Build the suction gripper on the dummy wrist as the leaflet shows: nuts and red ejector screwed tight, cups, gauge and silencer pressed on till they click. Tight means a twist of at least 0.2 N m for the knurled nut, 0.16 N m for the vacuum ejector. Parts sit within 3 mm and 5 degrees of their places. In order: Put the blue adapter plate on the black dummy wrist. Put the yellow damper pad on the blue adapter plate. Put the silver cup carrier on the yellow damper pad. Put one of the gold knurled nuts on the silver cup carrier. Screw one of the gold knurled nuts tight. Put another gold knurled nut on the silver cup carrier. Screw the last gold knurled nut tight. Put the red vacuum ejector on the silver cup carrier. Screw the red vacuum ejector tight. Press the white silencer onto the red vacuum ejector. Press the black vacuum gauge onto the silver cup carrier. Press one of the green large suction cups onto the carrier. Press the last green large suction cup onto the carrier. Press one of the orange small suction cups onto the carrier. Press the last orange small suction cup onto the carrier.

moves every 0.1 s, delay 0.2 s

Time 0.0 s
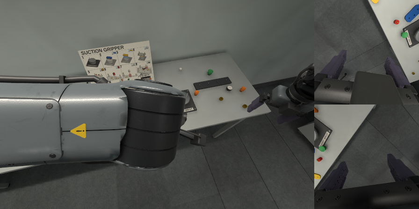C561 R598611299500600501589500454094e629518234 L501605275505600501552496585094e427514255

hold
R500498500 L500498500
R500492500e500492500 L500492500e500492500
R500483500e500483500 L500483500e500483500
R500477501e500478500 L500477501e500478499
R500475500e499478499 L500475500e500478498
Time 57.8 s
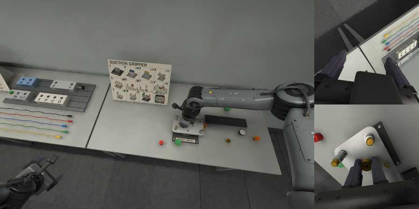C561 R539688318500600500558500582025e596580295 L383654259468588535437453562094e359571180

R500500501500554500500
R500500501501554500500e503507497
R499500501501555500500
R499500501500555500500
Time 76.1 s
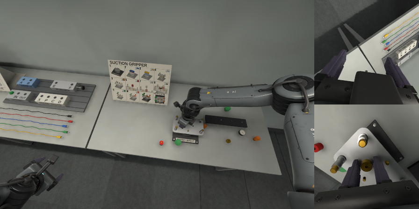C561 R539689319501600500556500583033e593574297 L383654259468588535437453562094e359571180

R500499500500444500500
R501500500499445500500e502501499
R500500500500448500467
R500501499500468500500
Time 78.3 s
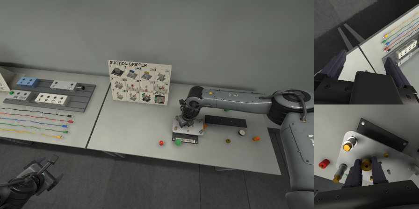C561 R539689318500600499597500525025e598586293 L383655259468588535437453562094e359571180

R499500501500556500500
R499500501500556500500
R499500501500557500500e502507497
R499500501500557500500
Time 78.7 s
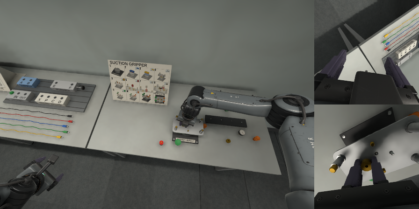C561 R539689318500600500582500443025e600591291 L383655259468588535437453562094e359571181

R499500501500556500500
R499500501500557500500e501505498
R499500501500557500500e500498501
R499500501500557500500
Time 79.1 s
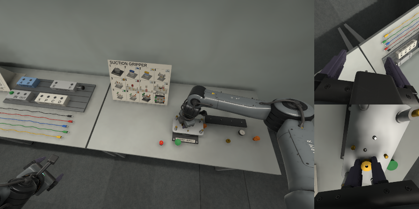C561 R539689318500600500510500401025e600594290 L383655259468588535437453562094e359571180

R499500501500557500500e500499500
R500500501500553500500
R500500500500533500500e500499500
R500500500500512500500
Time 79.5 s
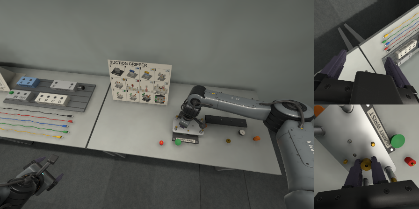C561 R539689318500600500432500427024e600594290 L383654259468588535437453562094e359571180

hold
hold
R500500500500500500510
hold
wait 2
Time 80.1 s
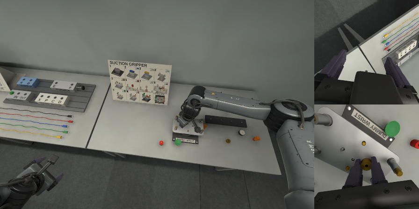C561 R539689318500600500419500441023e600594290 L383655259468588535437453562094e359571180

hold
hold
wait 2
R501489500500500500507e501490503
R503477499e505479504
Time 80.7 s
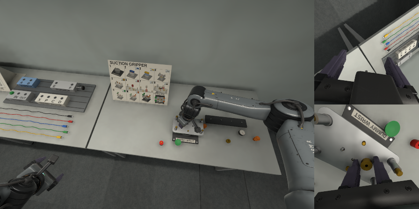C561 R539689318500600500419500441033e600594290 L383655259468588535437453562094e359571180

R516469497500498500500e516469500
R530468492500495500500e530470490
R544475488500493500500e540479479
R553485485499491500500e543487471
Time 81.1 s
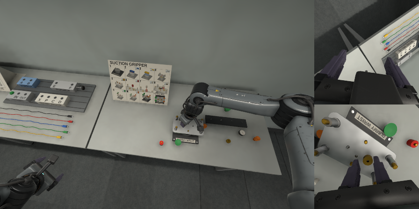C561 R543679317500600500421500439037e608582289 L382654259468588535437453562094e359571180

R557494484499490500500e544489465
R557499485500490500500
R557503485500490500500
R557506484500490500500
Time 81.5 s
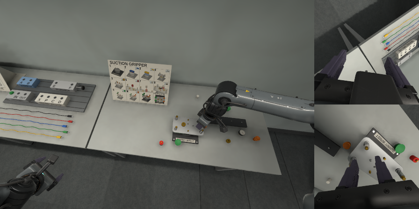C561 R566673311499600500430500429040e627577273 L383654259468588535437453562094e359572180

R557511484500490500500
R556515485500490499500
R553522486500491499500
R548530487500492500500
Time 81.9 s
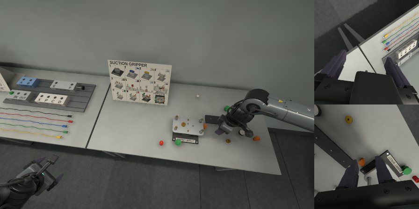C561 R588676304499600500440500420040e637575259 L383654259468588535437453562094e359572180

R539540489500493500500
R529544493500495500500
R515537497501497500500
R506526498
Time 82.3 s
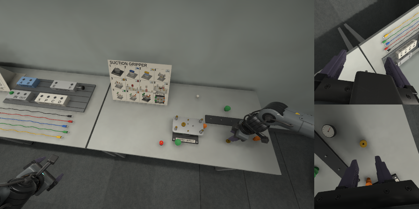C561 R611691298500600499451499413040e641577250 L383654259468588535437453562094e359571180

R501514499
R500506500
R500502501500500500500
hold
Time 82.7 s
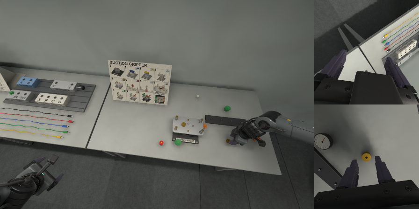C561 R613701297500600500453500412040e640579252 L383654259468588535437453562094e359571180

hold
hold
R499508500
R499516500
R499518500
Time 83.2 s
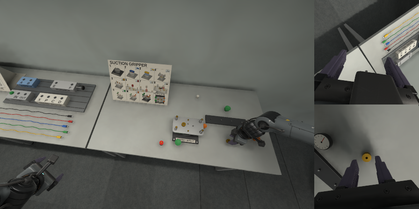C561 R613702297500600500453500412040e640580253 L383654259468588535437453562094e359571180

R500517500
R500514500
R500509500
R500505500
